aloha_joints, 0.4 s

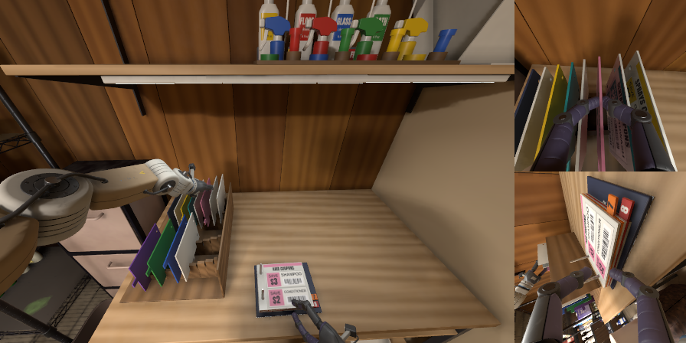R joints 3 42 -80 108 40 -14 -143, 315 -127 875, 77 49 -41, -46 -3 -89, 26, tips 0 -21 146, 0 22 147. L joints 91 12 -122 48 -28 -6 -130, 705 206 1034, 72 -10 -69, 1 -99 15, 0, tips 0 8 145, 0 -6 146. Torso joints 611. Base. Head -2 32. Camera 107 -3 1503, 85 -3 -53, -3 -100 0
[1.595, 0.203, -2.135, 0.831, -0.487, -0.106, -2.272, 0.00, 0.000, 0.008, 0.145, 0.000, -0.006, 0.146, 0.055, 0.725, -1.398, 1.879, 0.697, -0.251, -2.502, 0.20, 0.000, -0.021, 0.146, 0.000, 0.022, 0.147, 0.611, 0.000, 0.000, 0.000, -0.033, 0.559]

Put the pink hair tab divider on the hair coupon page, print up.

[1.748, 0.172, -2.146, 0.967, -0.679, -0.205, -2.233, 0.00, 0.000, -0.020, 0.128, 0.000, 0.031, 0.118, 0.175, 0.930, -1.391, 1.917, 0.455, 0.060, -1.895, 0.19, 0.000, -0.021, 0.146, 0.000, 0.021, 0.147, 0.611, 0.000, 0.000, 0.000, -0.032, 0.560]
